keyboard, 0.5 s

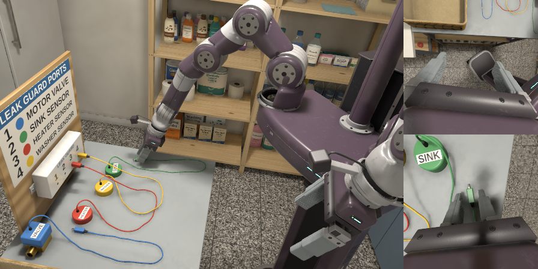R -155 806 957, -41 91 -5, -12 1 99, 32. L 212 420 352, -40 90 17, 28 -6 96, 94. Base. Camera 832, 6 58 81, 100 -10 0

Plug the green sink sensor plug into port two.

R> f10 s1 i1
